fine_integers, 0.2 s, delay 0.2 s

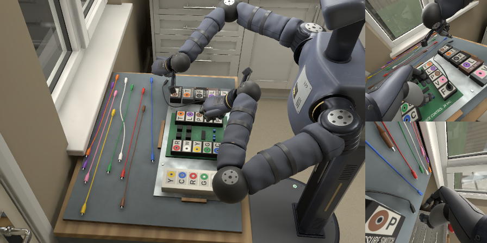R 606 -281 65, -14 -63 -77, 98 -18 -2, 8, tips 15 30 124, 15 63 125, 6 44 74, -10 40 66, -22 39 60. L 392 -5 108, -5 -25 -97, -98 19 0, 22, tips 15 -28 125, 24 -66 125, 6 -66 125, -10 -40 66, -21 -40 59. Base. Camera 445 889 977, 5 -70 -71, -100 -8 1
60577,-28134,6517,20032,16793,-7515,828,1522,3008,12426,1541,6310,12526,613,4361,7444,-993,3996,6600,-2168,3936,5967,39165,-465,10798,18728,-22592,2421,2244,1493,-2828,12468,2384,-6562,12516,591,-6582,12512,-965,-4027,6584,-2143,-3953,5926,0,0,0

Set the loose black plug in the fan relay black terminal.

60614,-28327,4481,19270,14247,-9984,858,1523,2988,12429,1523,6363,12530,607,4355,7366,-993,3996,6611,-2136,3948,5930,39157,-477,10800,18725,-22594,2430,2307,1491,-2824,12383,2380,-6540,12514,585,-6572,12524,-972,-3973,6574,-2125,-3953,5939,0,0,2
